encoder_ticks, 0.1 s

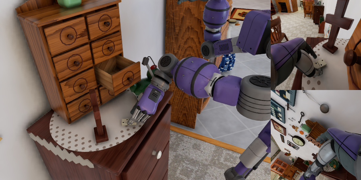R joints 26 53 82 130 -75 88 -88, 262 -364 343, 55 83 -1, 83 -55 3, 96, tips 15 -12 123, 21 106 124, 4 106 125, -13 107 122. L joints 110 -11 -96 62 -135 91 -33, 619 -132 29, 50 -28 -82, -50 -87 0, 24, tips 15 -19 125, 15 -74 125, 6 -43 75, -10 -40 66. Torso joints 482. Camera 769 439 564, -23 -78 -58, -95 32 -5
2341,2654,2983,3532,1192,3055,1051,96,15,-12,123,21,106,124,4,106,125,-13,107,122,3303,1923,960,2753,508,3087,1669,24,15,-19,125,15,-74,125,6,-43,75,-10,-40,66,482

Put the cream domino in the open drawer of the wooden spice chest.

2341,2653,2983,3532,1192,3055,1050,96,15,-12,123,21,106,124,4,106,125,-13,107,122,3297,1918,956,2742,505,3079,1668,24,15,-19,125,15,-74,125,6,-44,75,-10,-41,66,482
